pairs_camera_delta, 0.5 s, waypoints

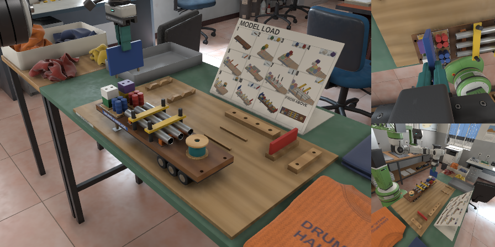R -184 -235 1055, 2 86 51, 65 38 -66, 9. Base. Camera 606, -2 -86 -51

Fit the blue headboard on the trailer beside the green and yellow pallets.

position x=-61 y=+37 z=+59 rotation rx=+0.2 ry=-0.1 rz=+0.2 grip=-9 | base forward=+0 left=+0 turn_left=+0.0
